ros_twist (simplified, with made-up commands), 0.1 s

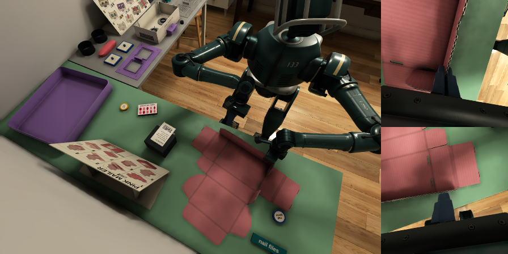R 383 -68 903, 42 -3 -91, -6 -100 0, 0. L 423 167 836, 1 2 -100, -100 9 -1, 3. Base. Camera 849 40 1720, -38 -28 -88, -53 85 -4

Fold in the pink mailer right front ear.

right_twist: {linear: {x: -0.060, y: 0.051, z: -0.026}, angular: {x: 0.01, y: 0.00, z: -0.15}}
right_gripper: {position: 0.000}
left_twist: {linear: {x: -0.013, y: 0.040, z: 0.000}, angular: {x: 0.00, y: 0.03, z: -0.10}}
left_gripper: {position: 0.000}
cmd_vel: {linear: {x: 0.000, y: 0.000}, angular: {z: 0.00}}
